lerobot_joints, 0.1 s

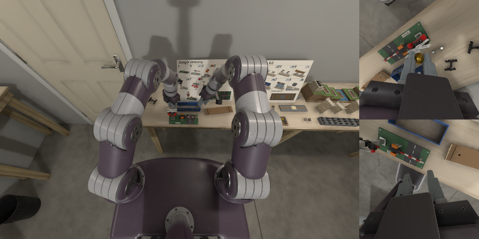R joints 1 41 25 77 22 40 -48, 518 -140 180, 0 24 -97, 51 -83 -21, 33. L joints -18 45 21 75 -1 40 153, 507 47 169, -1 1 -100, 71 71 0, 18. Torso joints 862. Base. Head 0 60. Camera 10 -1 871, 49 0 -87, 0 -100 0
{"right_j1.pos": 0.5, "right_j2.pos": 40.8, "right_j3.pos": 24.6, "right_j4.pos": 76.7, "right_j5.pos": 22.0, "right_j6.pos": 40.3, "right_j7.pos": -48.4, "right_grip.pos": 35, "left_j1.pos": -17.8, "left_j2.pos": 45.0, "left_j3.pos": 21.1, "left_j4.pos": 74.6, "left_j5.pos": -0.8, "left_j6.pos": 40.1, "left_j7.pos": 153.5, "left_grip.pos": 20, "t1.pos": 862.0, "forward.pos": 0.0, "left.pos": 0.0, "turn_left.pos": 0.0, "pan.pos": 0.1, "tilt.pos": 60.2}

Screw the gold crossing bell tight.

{"right_j1.pos": 0.5, "right_j2.pos": 40.8, "right_j3.pos": 24.6, "right_j4.pos": 76.7, "right_j5.pos": 22.0, "right_j6.pos": 40.3, "right_j7.pos": -48.4, "right_grip.pos": 35, "left_j1.pos": -17.9, "left_j2.pos": 44.9, "left_j3.pos": 21.1, "left_j4.pos": 74.6, "left_j5.pos": -1.3, "left_j6.pos": 40.1, "left_j7.pos": 126.7, "left_grip.pos": 0, "t1.pos": 862.0, "forward.pos": -0.1, "left.pos": 0.0, "turn_left.pos": 0.0, "pan.pos": 0.2, "tilt.pos": 60.1}
